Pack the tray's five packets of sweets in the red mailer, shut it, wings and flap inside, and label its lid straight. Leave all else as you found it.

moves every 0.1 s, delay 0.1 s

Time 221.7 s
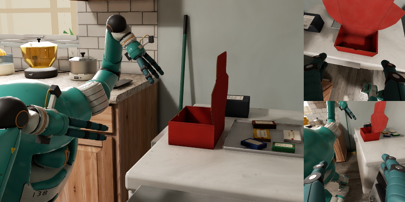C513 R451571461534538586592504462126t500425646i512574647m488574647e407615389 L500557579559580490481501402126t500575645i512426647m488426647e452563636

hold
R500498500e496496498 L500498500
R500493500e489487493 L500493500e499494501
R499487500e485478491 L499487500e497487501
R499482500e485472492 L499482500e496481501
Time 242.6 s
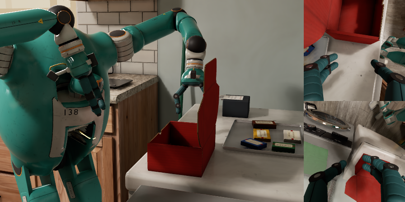C513 R460561472534594501489503599037t500472645i512527646m488527646e376518437 L534585560494595468402500521079t500549646i512452647m488453647e524506648

L501500518500496500500 B500500479
L501500518500496500500 B500500479
L500500516500496500500 B500500480
L500500514500496500500 B500500481
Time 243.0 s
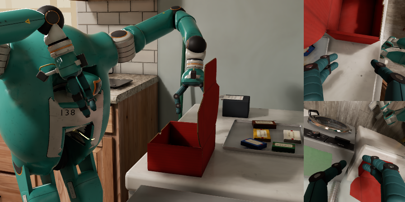C513 R454561469534594499495503600037t500472645i512527646m488527646e368518440 L534585560494595468402501521079t500549646i512452647m488453647e523504647

L501500512500497500500 B500500484
L501500510500498500500 B500500488
L501500507 B500500492
L500500504500499500500 B500500495
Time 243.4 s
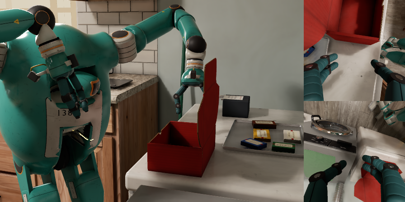C513 R450561468534594497500503600037t500472645i512527646m488527646e363518442 L534585560494595468402501521079t500549646i512452647m488453647e522503646

hold
hold
hold
L509500507501500500500t500499500i500502500m500501500
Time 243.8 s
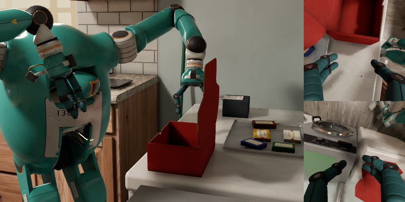C513 R450561467534594497500503600037t500472645i512527646m488527646e363518442 L534585560494595468402501521079t500549646i512452647m488453647e522503646

L519500515502500499500t500494500i500505500m500505500
L531500523502499497500t500498500i500502500m500502500
L540501528503499495500t500493500i500505500m500506500
L546502524503498491500t500501500i500499500m500499500
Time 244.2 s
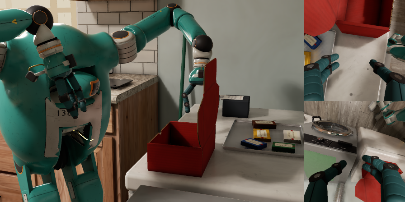C513 R449561468534594497500503600037t500472645i512527646m488527646e363518442 L546585569498596471402504521072t500545646i512455647m488456647e518502649

L551504514503498487500t500502500
L553506501503498487500m500497500
L554507492503498490500
L554508487504499493500
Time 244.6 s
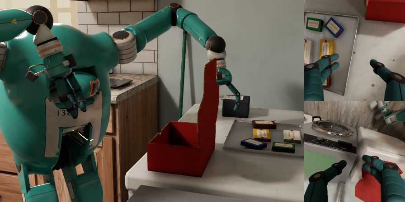C513 R449561467534594497500503600037t500472645i512527646m488527646e363518442 L569587571514596476404519518075t500547646i512455647m488455647e524503644

L553508485505500496500
L553508485506501503500
L550509486507502509500
L535518487506502511500
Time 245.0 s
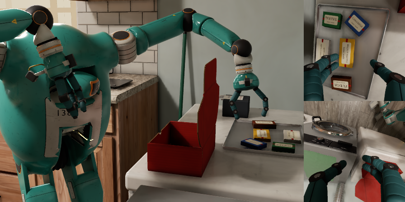C513 R449561468534594497500503600037t500472645i512527646m488527646e363518442 L591591566510598484403513521075t500547646i512454647m488454647e539510628

L520527490505502511500
L508525496503501507500e513511475
L502516499e505504489
L500506499
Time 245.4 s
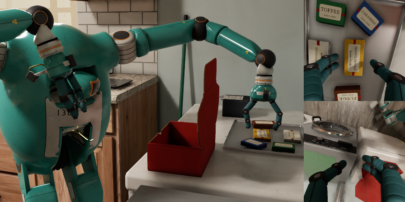C513 R450561467534594497500503600037t500472645i512527646m488527646e362518442 L597600563499599488403501523075t500547646i512454646m488454647e545516617

hold
hold
hold
L500501501
L500503501
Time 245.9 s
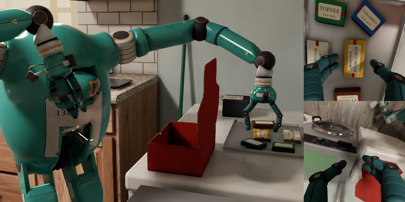C513 R450561467534594497500503600037t500472645i512527646m488527646e363518442 L596601563499599488403502523075t500547646i512454646m488454647e545516617

L501505500
L501505500
L501505500
L500506500500500499500
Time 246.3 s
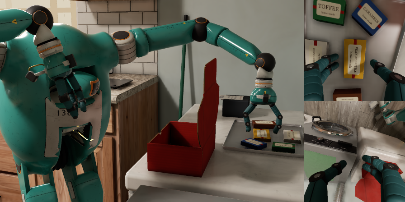C513 R450561467534594497500503600037t500472645i512527646m488527646e363518442 L597603564499599488403502523075t500547646i512454646m488454647e546517616

L500506500
L500506500
L500506500
L500506500
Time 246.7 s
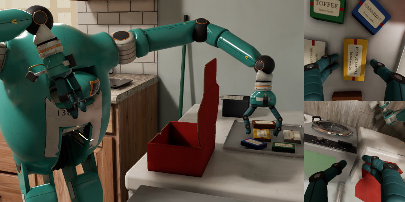C513 R449561467534594497500503600037t500472645i512527646m488527646e363518442 L597606564500599489403502523075t500547646i512454646m488454647e546518616

L500506500
L500500500
hold
hold
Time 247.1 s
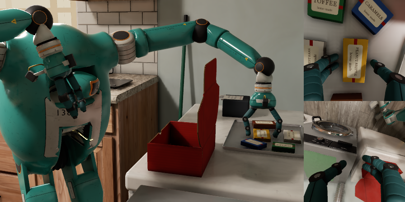C513 R449561467534594497500503600037t500472645i512527646m488527646e363518442 L597606564500599489403502523076t500547646i512454646m488454646e546518616

hold
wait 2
Lt500496500i500504500m500503500
L500500499t500495500i500505500m500505500
Li500505500
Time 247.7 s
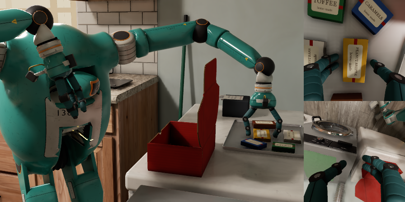C513 R449561468534594497500503600037t500472645i512527646m488527646e363518442 L597606564500599489403502523071t500545646i512457646m488456646e546518616

Lt500496500i500505500m500505500
Lt500496500i500505500m500505500
Lt500496500i500505500m500505500
Lt500495500i500505500m500505500
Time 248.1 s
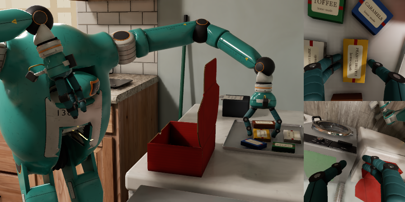C513 R449561467534594497500503600037t500472645i512527646m488527646e363518442 L597606564500599489403502523061t500540646i512462647m488461646e546518616

Lt500495500i500505500m500505500
Lt500495500i500505500m500505500
Lt500495500i500505500m500505500
Lt500500499i500499500m500505500
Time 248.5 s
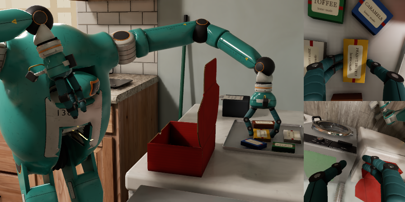C513 R449561467534594497500503600037t500472645i512527646m488527646e363518442 L597606563500599489403503523052t500536645i512466647m488466646e546518616

Lt500497500i500502500m500501500
Lt500491498i500506499m500505499
Lt500484497i500511498m500509498
L500499500t500483496i500513497m500512497
L500490500m500513498
L499479500500500499500i500513498
L491471502498499492500
L482469506496498485500
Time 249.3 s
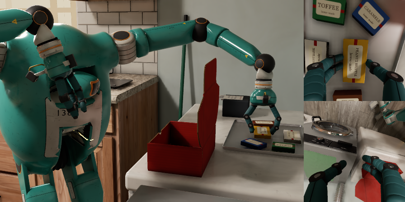C513 R450561467534594497500503600037t500472645i512527646m488527646e363518442 L596601564502599488403504523051t500535645i512467646m488467646e543514620

L468471511495498483500
L455477514496499484500
L449480513497500490500
L448480513499501496500
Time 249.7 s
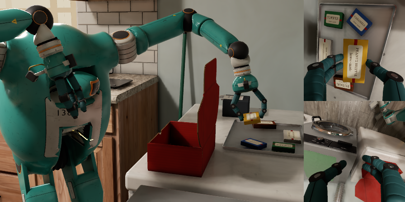C513 R449561468534594497500503600037t500472645i512527646m488527646e363518442 L582589568526595483406529520051t500535645i512467647m488467647e529505640

L449480514501502503500e471491527
L449480515502502509500e474495523
L452481513503503514500e480498517
L455482510504504518500
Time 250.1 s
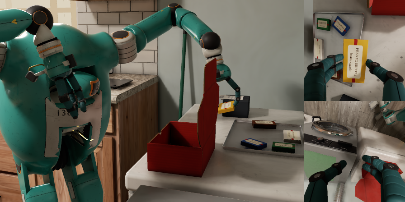C513 R449561467534594497500503600037t500472645i512527646m488527646e363518442 L560580574521596483406524522051t500535645i512467647m488467647e518502650

L456484502504504521500
L455485493504504520500
L457488480504504514500
L460493466503503508500
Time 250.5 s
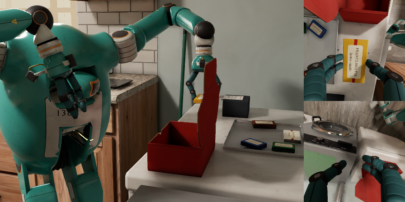C513 R450561468534594497500503600037t500472645i512527646m488527646e363518442 L540573573495599488404498528051t500535645i512467647m488467647e519502648

L469499454503502504500
L480504449
L488507445500501498500
L492508445498500494500
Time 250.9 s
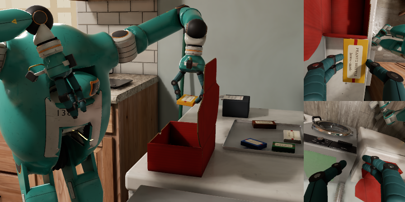C513 R450561467534594497500503600037t500472645i512527646m488527646e363518442 L529574553490599491405493530051t500535645i512467647m488467647e537506630

L493509445494499492500
L493510446492499491500e521511452
L495519455497500496500e516511452
L497529465503501502500
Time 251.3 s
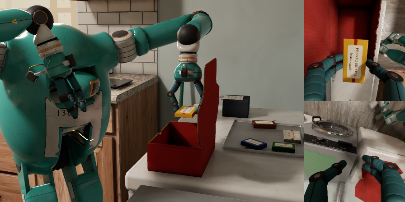C513 R449561468534594497500503600037t500472645i512527646m488527646e362518442 L526578530501599485405506530051t500535645i512467647m488467647e547512607

L499542480504501503500
L500546494
L500543501
L499537502
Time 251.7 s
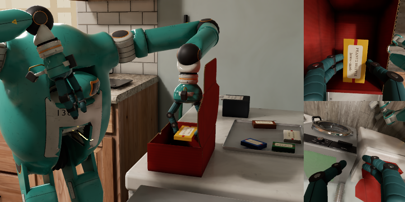C513 R450561467534594497500503600037t500472645i512527646m488527646e363518442 L526596523498599489405501530051t500535645i512467647m488467647e550521598

L500526500
L500516500
L500506500
L500502501
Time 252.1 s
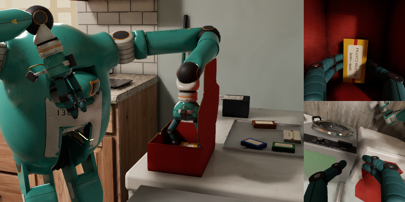C513 R450561467534594497500503600037t500472645i512527646m488527646e363518442 L525606523498599489405502531051t500535645i512467647m488467647e550525596

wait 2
Lt500487498i500511498m500510498
L500500500t500495499i500504499m500504499
Lt500501500i500499500m500499500
L500499500t500502500i500498500m500498500
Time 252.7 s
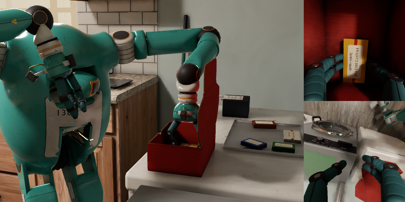C513 R449561467534594497500503600037t500472645i512527646m488527646e363518442 L525606523498599489405502531053t500536645i512466647m488466647e550525596

L500488500t500503500i500497500m500497500
L500475500t500504500i500496500m500496500e498485503
L500462500t500511500i500489500m500489500
L500453501t500518500i500481500m500482500
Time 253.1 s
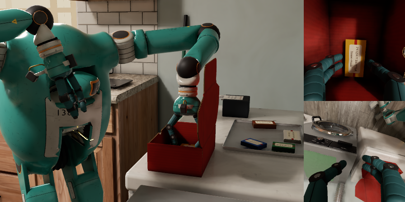C513 R450561467534594497500503600037t500472645i512527646m488527646e363518442 L525597523498599488405502530063t500541645i512461647m488461647e550519598

L501451509498499497500t500520500i500478500m500478500
L501458520496499495500
L503471535501499498500
L506484548508499503500
